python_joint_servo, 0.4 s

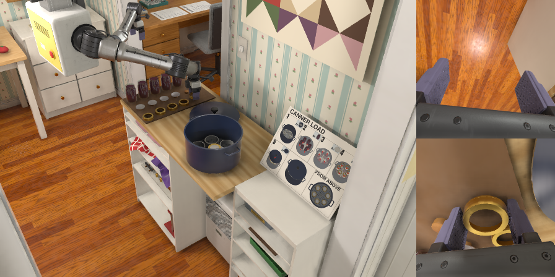R joints 68 38 -100 76 -103 63 -116, 561 -270 878, 0 0 -100, -37 -93 0, 57. L joints 46 -10 33 79 -33 -114 -33, 595 339 1024, 0 0 -100, 0 -100 0, 94. Torso joints 551. Base. Camera -654 -1792 2083, 52 60 -62, 76 -66 0
right.servo_j([1.185, 0.664, -1.753, 1.326, -1.791, 1.095, -2.021])
right.gripper.move(0.057)
left.servo_j([0.807, -0.176, 0.578, 1.381, -0.572, -1.984, -0.571])
left.gripper.move(0.094)
torso.move(0.551)
base.move(0.000, 0.000, 0.000)

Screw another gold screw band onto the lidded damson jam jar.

right.servo_j([1.309, 0.602, -1.749, 1.451, -1.761, 1.221, -2.293])
right.gripper.move(0.047)
